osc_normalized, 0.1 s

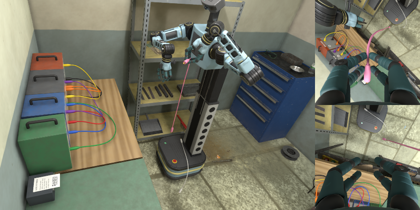R 368 49 1151, 0 -1 -100, -30 96 -1, 29, tips 19 -23 131, 19 23 131, -19 23 131, -19 -23 131. L 340 282 1414, 30 -35 -89, -57 69 -46, 1, tips 19 10 129, 19 -7 130, -19 -12 131, -19 14 132. Base. Camera 966 1267 1916, -35 -72 -60, -93 34 13

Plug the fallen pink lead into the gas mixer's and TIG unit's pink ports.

[0.000, 0.000, 0.000, 0.000, 0.000, 0.000, 0.48, 0.000, 0.000, 0.000, 0.000, 0.000, 0.000, 0.000, 0.000, 0.000, 0.000, 0.000, 0.000, -0.033, -0.024, 0.054, -0.028, -0.022, 0.017, 1.00, 0.000, 0.000, 0.000, 0.000, 0.000, 0.000, 0.000, 0.000, 0.000, 0.000, 0.000, 0.000, 0.000, 0.000, 0.000]
